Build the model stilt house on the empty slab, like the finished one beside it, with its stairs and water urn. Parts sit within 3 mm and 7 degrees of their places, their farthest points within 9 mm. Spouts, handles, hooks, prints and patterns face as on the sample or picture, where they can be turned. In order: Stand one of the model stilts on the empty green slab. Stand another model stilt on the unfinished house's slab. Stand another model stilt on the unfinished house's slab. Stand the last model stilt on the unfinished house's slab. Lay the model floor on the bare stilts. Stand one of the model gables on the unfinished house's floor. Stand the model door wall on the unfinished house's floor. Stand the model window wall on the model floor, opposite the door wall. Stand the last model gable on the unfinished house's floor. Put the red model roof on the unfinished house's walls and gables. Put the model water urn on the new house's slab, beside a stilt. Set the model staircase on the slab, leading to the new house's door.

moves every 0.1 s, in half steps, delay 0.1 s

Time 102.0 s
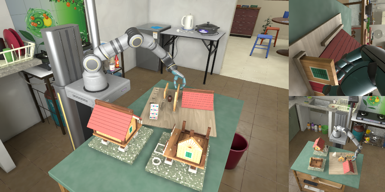C532 R555650512485580442597500475020t513523604i518555605m503556605e485567502

Rt500498501i500502501m500501501
Rm500501501
hold
Rt500506500i501496500m500496500
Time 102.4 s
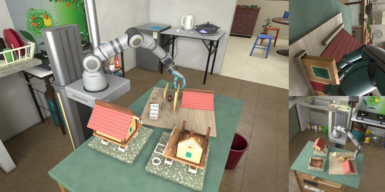C532 R555651511485580442597500475018t513524605i518555605m503555605e485567502

Rt500506500
Rt500506500i500496500m500496500
Rt501506500i500496500m500495500
Ri499496500m500495500
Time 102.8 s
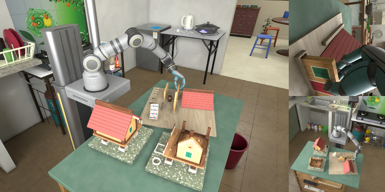C532 R555651511485580442597500475009t513529605i518551606m503551606e485567502

Rt500504500
Rt500507499i499496500m500494499
Rt500509498m500493498
Rt500507498i500496499m500493497
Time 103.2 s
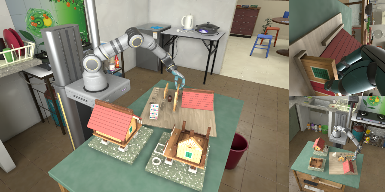C532 R555651511485580442597500475006t513530606i518549606m503549606e485567502

Rt499505498i500493498m501493496
Rt498504498
Rt498505498
hold
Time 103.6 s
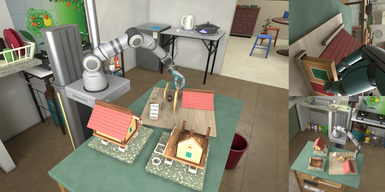C532 R555651511485580442597500475006t512528606i518546606m504546605e485567502

hold
R499482498
R499462498
R500432494
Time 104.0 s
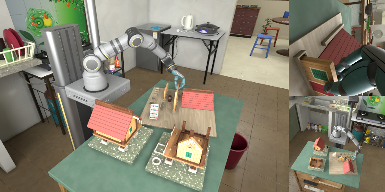C532 R555650511485580442597500475006t512527606i518546606m504546605e485567502

R498410488499502498500
R495392470
R492384454500504500500
R490386430
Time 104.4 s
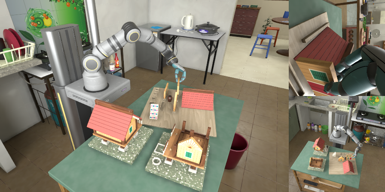C532 R555635509485580442597499474006t511527606i518545606m504546605e481560499

R488396409500506500500
R484414392500506500500
R482430380500506500500
R482446371498506501500
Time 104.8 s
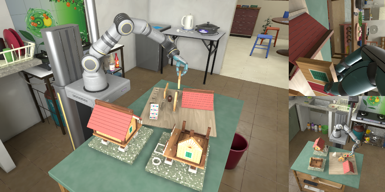C532 R553618494484581443596499472006t511527606i518545606m504546605e473548491

R480458368498506501500
R481468363
R479476362500506500500
R479484362
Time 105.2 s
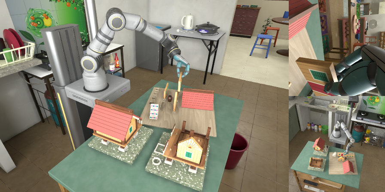C532 R550612472482580443595499469006t511527606i518545606m504546605e465541484

R479488362500504500500
R480490359500504500500
R480492359500504500500
R480494359500504500500
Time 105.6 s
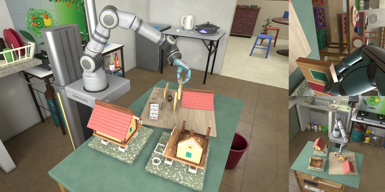C532 R546610449481580443594499466006t511527606i518545606m504546605e459538478

R481496361500504500500
R480498359500506500500
R480500359e500508468
R478502360500504500500
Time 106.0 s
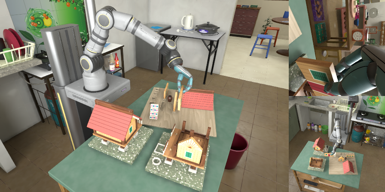C532 R543609426479580444593499464006t511527606i518545606m504546605e457538473

R479504362500504500500
R479506364
R481510370
R482510386500502500500
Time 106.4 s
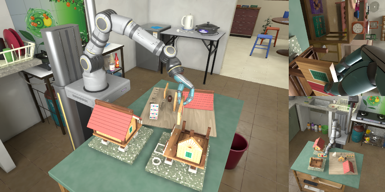C532 R540610403477580445592500462006t511527606i518545606m504546605e458540466

R485512406
R489514434
R493514460
R498512480
